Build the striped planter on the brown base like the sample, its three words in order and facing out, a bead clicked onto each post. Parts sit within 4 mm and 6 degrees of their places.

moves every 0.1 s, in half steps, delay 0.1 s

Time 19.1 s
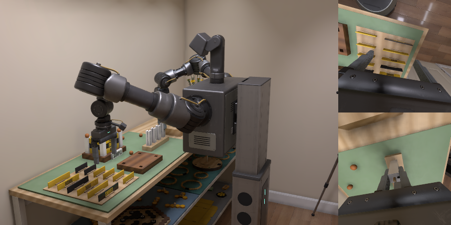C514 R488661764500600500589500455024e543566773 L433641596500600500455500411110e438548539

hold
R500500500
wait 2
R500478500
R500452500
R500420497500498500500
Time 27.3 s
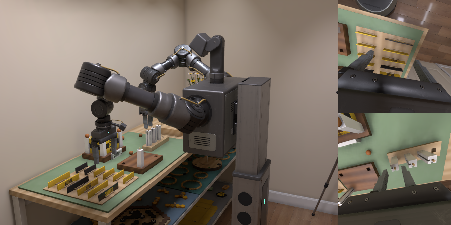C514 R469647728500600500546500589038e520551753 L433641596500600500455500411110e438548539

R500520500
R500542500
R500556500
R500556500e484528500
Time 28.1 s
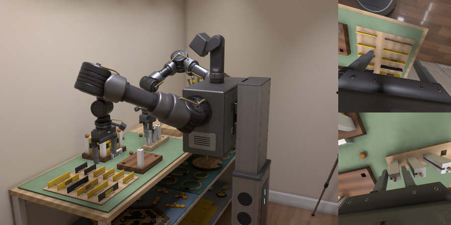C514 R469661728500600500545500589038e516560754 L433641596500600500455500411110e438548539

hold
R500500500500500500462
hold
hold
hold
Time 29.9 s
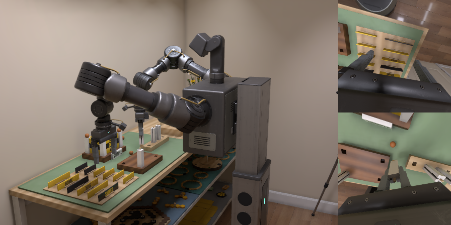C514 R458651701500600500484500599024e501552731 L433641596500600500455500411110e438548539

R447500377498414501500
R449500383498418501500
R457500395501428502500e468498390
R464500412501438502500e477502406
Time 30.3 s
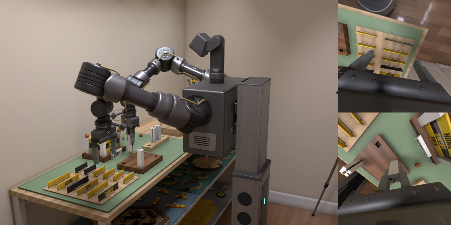C514 R447652676500600500431501572024e491552707 L433641596500600500455500411110e438548539

R472498434498454501500e483512438
R482500455497468500500e487518464
R488500474498480501500
R495500488
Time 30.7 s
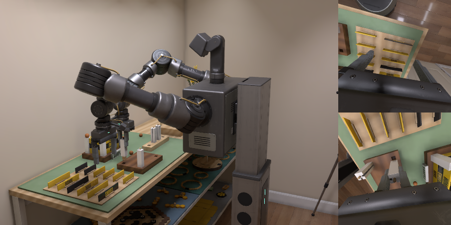C514 R442651664500600500413500549024e489554698 L433641596500600500455500411110e438548539

R499498496500498500500
hold
hold
R500500503
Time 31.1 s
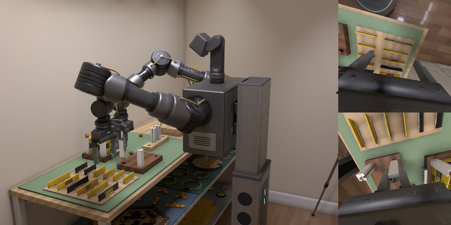C514 R441651662500600500411500545024e488554696 L433641596500600500455500411110e438548539

hold
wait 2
R501502502
R501506502
R501512502
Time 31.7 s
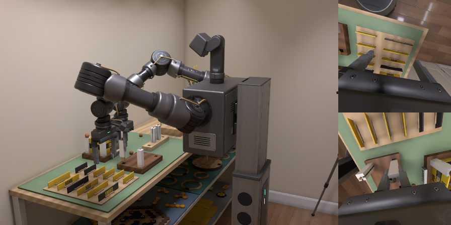C514 R441652662500600500411500545024e488554696 L433641596500600500455500411110e438548539

R501520502e494518505
R501524502e491526508
R500526500e491528508
R500526500e491524502
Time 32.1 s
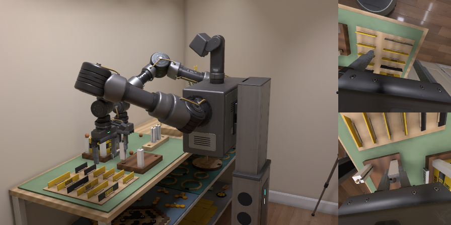C514 R442656663500600499411500545024e487559698 L433641596500600500455500411110e438548539

R500530503e493522501
R500518503e496512498
Re499504498
R501502502
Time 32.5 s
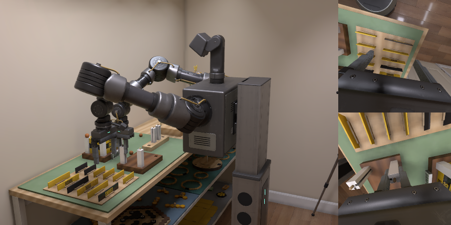C514 R441660663500600499411501546024e486562698 L433641596500600500455500411110e438548539

hold
R500502503501500502514
hold
hold
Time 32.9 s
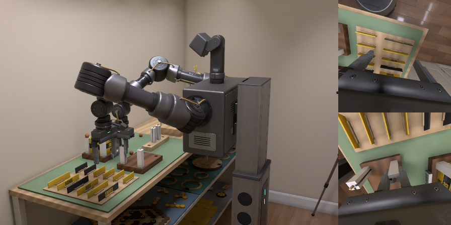C514 R442660662500600499411500546024e486562698 L433641596500600500455500411110e438548539

hold
R500496497
R502476499
R501454502
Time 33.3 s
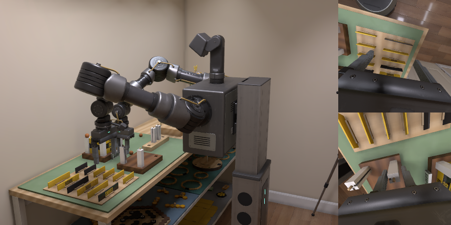C514 R441660663499600500411500546038e486561698 L433641596500600500455500411110e438548539

R502430509
R510420518
R517442535
R524472556
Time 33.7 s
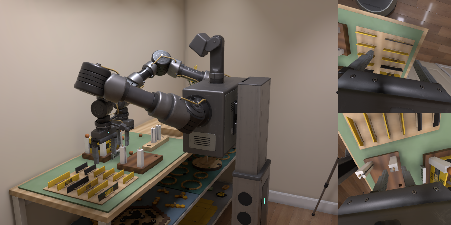C514 R443646665499600500411499546038e491551702 L433641596500600500455500411110e438548539

R533494578500500497500
R540498595
R549500611
R554500620
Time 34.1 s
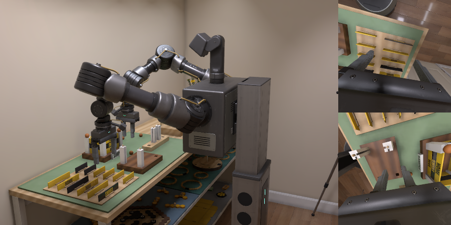C514 R450644682500600500411500545038e497547720 L433641596500600500455500411110e438548539

R556500623
R556500623
R555500622e568488584
R553500623e572500586
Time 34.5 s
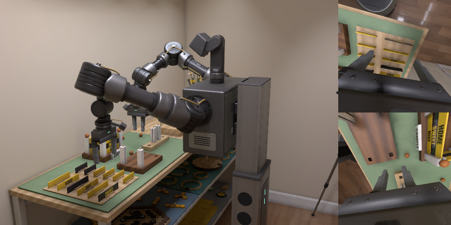C514 R461644708500600500411500546038e511545740 L433641596500600500455500411110e438548539

R550502616e569514583
R546506605e564526577
R539510588e553532565
R531514566
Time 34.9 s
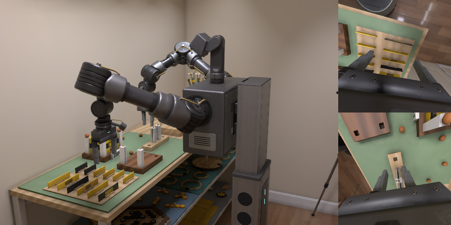C514 R472645731500600500411500545038e524550756 L433641596500600500455500411110e438548539

R519512544
R511506525
R505502512
hold
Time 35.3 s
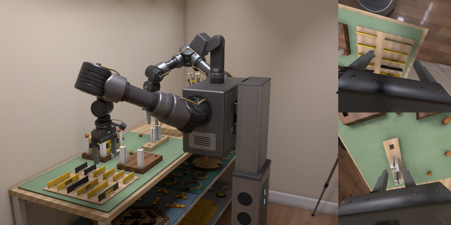C514 R475647740500600500411500545038e528552760 L433641596500600500455500411110e438548539

hold
hold
hold
R500520500
R501542502501502502500
